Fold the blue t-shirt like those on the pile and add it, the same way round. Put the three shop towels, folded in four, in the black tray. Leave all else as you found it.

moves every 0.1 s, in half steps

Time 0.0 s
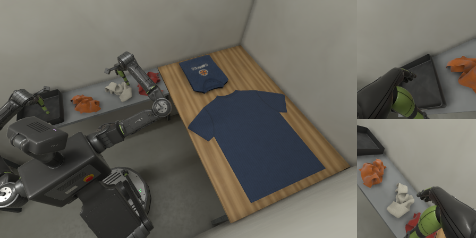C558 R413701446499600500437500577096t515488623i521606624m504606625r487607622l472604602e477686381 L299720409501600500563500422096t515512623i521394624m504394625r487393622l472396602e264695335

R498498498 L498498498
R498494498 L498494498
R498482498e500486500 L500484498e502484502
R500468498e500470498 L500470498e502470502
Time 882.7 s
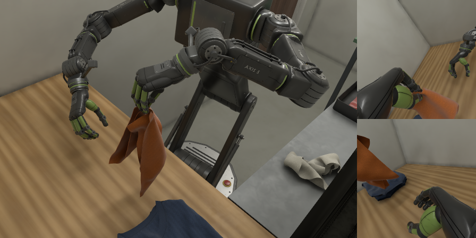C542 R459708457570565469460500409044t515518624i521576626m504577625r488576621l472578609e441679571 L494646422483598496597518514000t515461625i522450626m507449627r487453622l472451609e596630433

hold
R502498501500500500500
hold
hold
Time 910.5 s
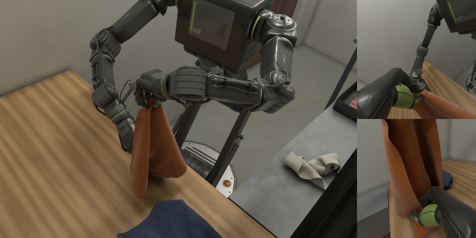C542 R505706439576565505506500400000t515541625i522550626m505549626r488547622l472549609e453678536 L499654434486597520556524421000t515460625i522450626m507450626r487453622l472451609e578639435

R485488519501506503500 L500496500498490499500
R482488522501508503500 L500496500500486500500
R480484526500510504500 L498496499500484500500
R479484527500510504500 L499496497498484499500
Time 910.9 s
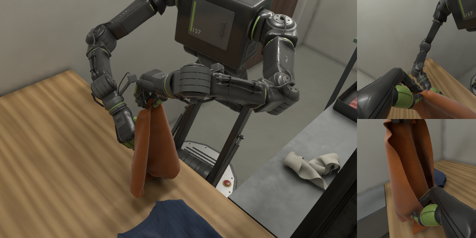C542 R501703443575567500500500400000t515541625i522550626m505548626r488547622l472549609e449677541 L499654433485597518564524427000t515460625i522450626m507450626r487453622l472451609e581639435

R477482526501510503500e473486531 L499496497498482499500
R477482526501510503500 L497496496498482499500
R479480527500510504500 L497496496498482499500
R480480526500510504500 L497494496497482501500
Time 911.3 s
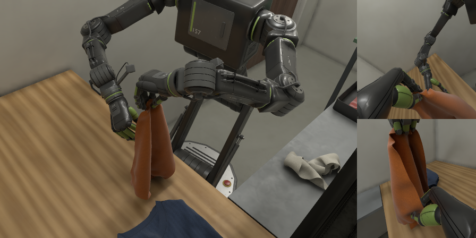C542 R496700448572569495492500400000t515541625i522550626m505548626r488547622l472549609e443674548 L498653431484598515574522436000t515461625i522450626m507450626r487453622l472451609e584639434

R480482526500510504500 L497496496497482501500e515494497
R480482526500510504500 L496496495498482499500
R481480524501510503500 L495496497498484499500
R482478522501510503500 L495496497498484499500
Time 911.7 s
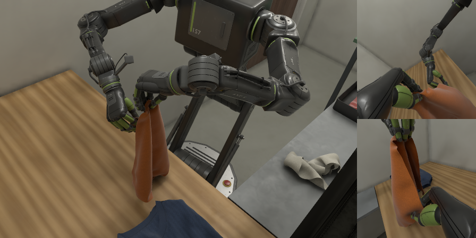C542 R491696453570571489485500401000t515541625i522550626m505548626r488547622l472549609e439671555 L497653430483598511581521446000t515461625i522450626m507450626r487453622l472451609e587639434

R480480521499510506500 L496496495500484500500
R479480518498510508500 L494496495502484501500
R477478518499508506500 L493496496503484499500
R478476516501508507500 L493496496503486499500
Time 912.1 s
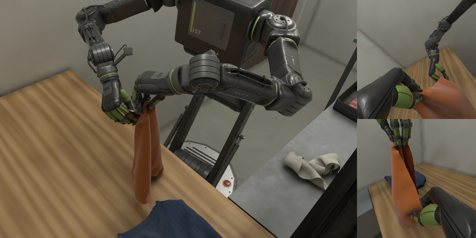C542 R487692456566573485479499402000t515541625i522550626m505548626r488547622l472549609e436669560 L495653429482598511587521455000t515461625i522450626m507450626r487453622l472451609e589638434

R475476514500508509500 L491496495503486499500
R474478511500508509500 L490496493503486499500
R473478509498510508500 L489496494502484501500
R473476509498510508500 L489496494502484501500
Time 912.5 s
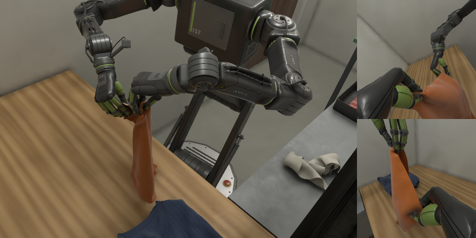C542 R480688458559578479471496404000t515541625i522550626m505548626r488547622l472549609e434665564 L492652427481598511592522467000t515461625i522450626m507450626r487453622l472451609e588638434

R471474508500508509500 L489496494503486499500
R472474506501508507500 L489496494503486499500
R471476503499510506500 L488496494503486499500
R471476503498510508500 L488496494501484498500
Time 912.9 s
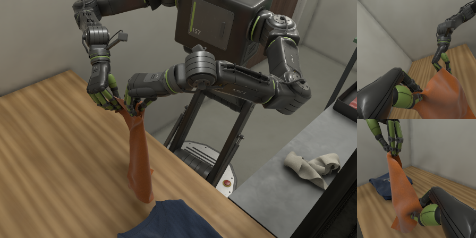C542 R473683459554581475465494406000t515541625i522550626m505548626r488547622l472549609e433662566 L489652425481598511595521477000t515461625i522450626m507450626r487453622l472451609e587637434

R471474503500508509500 L488496494501484498500
R474474502500508509500e494480503 L489496494502486501500
R475474501500510509500e495480502 L489496494502486501500
R477474501500508509500e496484500 L490498493503486499500
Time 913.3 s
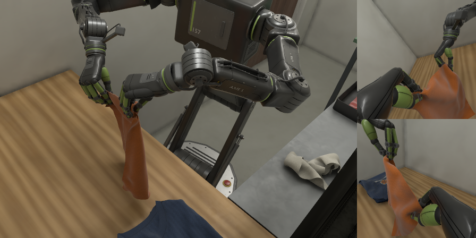C542 R466678459546584472460492409000t515541625i522550626m505548626r488547622l472549609e431658567 L486651423480598510597521488000t515461625i522450626m507450626r487453622l472451609e587636434

R477474501500506509500e496486498 L490498493502486501500
R478474500500506509500e496488500 L489498494502486501500
R478472500500506509500e496488498 L489496494503486504500
R478474500500506509500e496488498 L489498494503486504500
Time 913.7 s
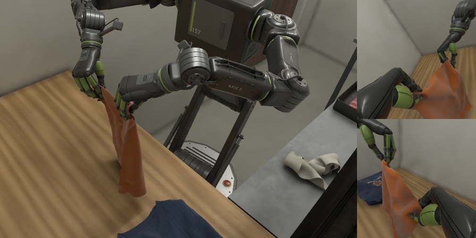C542 R461673459540587470456489411000t515541625i522550626m505547626r488547622l472549609e430655567 L484651421478597510598522499000t515461625i522450626m507450626r487453622l472451609e586636434

R479472498499506511500e497484492 L491498495502486501500
R479474498499506511500 L491498495502486501500
R479472498500504509500 L489496494501486503500
R479472498500504509500 L489496494501486503500e493494501
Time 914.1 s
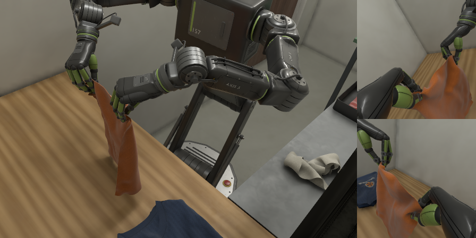C542 R455667458533589468454486412000t515541625i522550626m505547626r488547622l472549609e430652566 L481651420476597509597523509000t515461625i522450626m507449627r487453622l472451609e585635434

R479472496499506511500 L489498494503488504500e497492501
R479472496499506511500 L490498493503488504500
R480470494500504509500 L490498493502486501500
R480474494500504509500 L489500494502486501500
